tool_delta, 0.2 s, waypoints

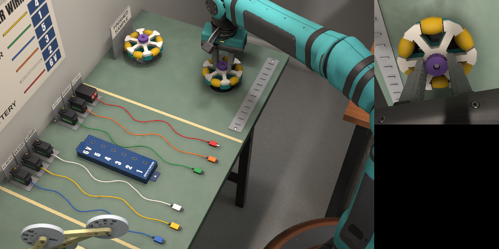R 74 1092 1081, 0 100 0, -95 0 30, 29. Camera 1164, -2 78 62, 100 2 0

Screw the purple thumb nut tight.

R500499500500500567489
